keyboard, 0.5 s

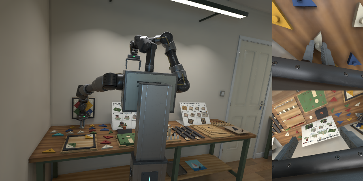R -31 -18 1298, 0 100 0, -98 0 -17, 110. L -514 609 1385, 0 100 0, -54 0 -84, 19. Base. Camera 1434, 1 14 99, 100 -8 0

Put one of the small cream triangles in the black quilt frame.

L> d1 r8 x19
